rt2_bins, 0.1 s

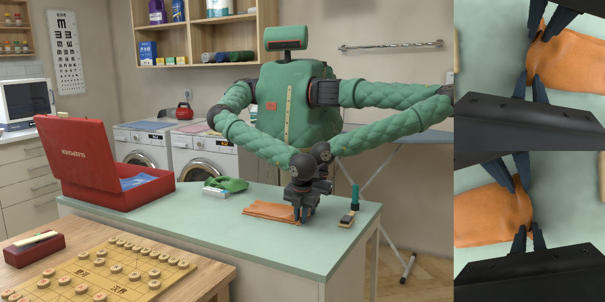R 724 382 818, -22 -14 -96, -4 99 -14, 14. L 641 379 817, 23 -14 -96, 3 -99 15, 14. Base. Camera 1869 917 1375, -79 -57 -24, -58 82 -5

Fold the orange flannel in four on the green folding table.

0 128 128 128 128 127 128 228 128 128 128 128 128 128 229 128 128 128
